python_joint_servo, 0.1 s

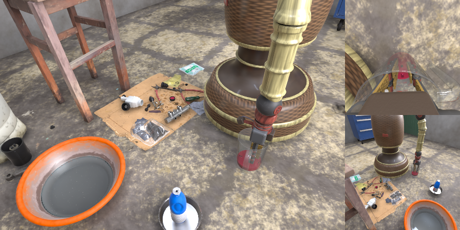R joints -77 93 39 50 51 -2 -120, 125 375 50, 3 -2 -100, 56 83 0, 26. Torso joints 6. Camera 438 1004 828, 1 -77 -64, -100 4 -6
arm.servo_j([-1.346, 1.628, 0.673, 0.876, 0.890, -0.040, -2.089])
arm.gripper.move(0.026)
torso.move(0.006)

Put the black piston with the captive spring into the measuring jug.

arm.servo_j([-1.346, 1.446, 0.838, 0.895, 0.853, -0.042, -2.053])
